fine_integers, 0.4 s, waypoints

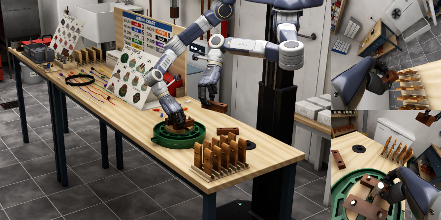R 454 -47 95, -23 0 -97, 1 100 0, 21, tips 15 29 124, 24 65 125, 6 65 125, -10 43 56, -22 42 51. L 495 224 292, -8 19 -98, -93 -37 1, 20, tips 14 -29 124, 23 -64 125, 7 -64 125, -10 -43 56, -22 -42 51. Base. Camera 1618 1647 979, -50 -78 -37, -84 54 -1
45380,-4691,9522,-144,-29050,29,2056,1540,2940,12417,2418,6477,12548,608,6514,12495,-1029,4279,5563,-2199,4184,5073,49533,22396,29237,-24933,16977,2663,2038,1435,-2896,12373,2291,-6423,12502,650,-6446,12519,-982,-4313,5614,-2161,-4171,5069,0,0,0

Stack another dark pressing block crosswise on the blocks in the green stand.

45403,-4699,9549,-145,-29051,32,2779,1546,2490,12416,2397,6878,12557,618,6880,12508,-1042,4305,5530,-2143,4141,5106,49539,22375,29254,-24928,16975,2670,537,1730,-5259,11484,2161,-5080,12027,538,-5227,12017,-999,-4298,5595,-2123,-4172,5062,2,6,0
